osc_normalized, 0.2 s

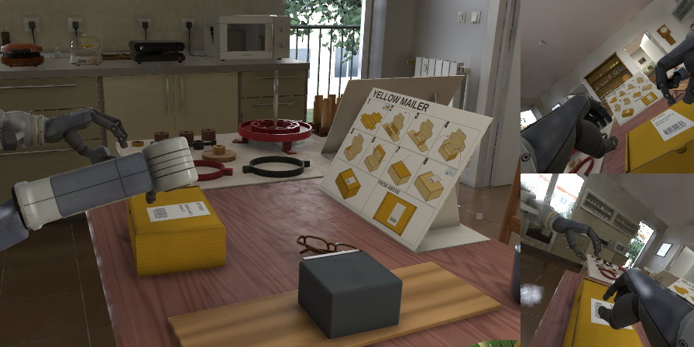R 425 51 890, -10 55 -83, 22 83 52, 4, tips 15 33 124, 16 60 125, 6 44 74, -10 40 66, -22 39 59. L 368 204 932, 74 2 -67, -67 -2 -74, 27, tips 15 -26 125, 21 -68 125, 4 -68 126, -13 -68 122, -28 -70 109. Base. Camera 344 -913 1219, 27 92 -30, 96 -28 1

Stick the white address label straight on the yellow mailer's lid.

[-0.052, -0.152, 0.097, -0.062, 0.003, -0.099, 0.80, 0.000, -0.011, 0.002, -0.003, 0.016, 0.006, 0.000, 0.000, 0.000, 0.000, 0.000, 0.000, 0.000, 0.000, 0.000, 0.000, 0.000, 0.000, 0.000, 0.000, 0.000, 0.44, 0.000, 0.000, 0.000, 0.000, 0.000, 0.000, 0.000, 0.000, 0.000, 0.000, 0.000, 0.000, 0.000, 0.000, 0.000, 0.000, 0.000, 0.000]
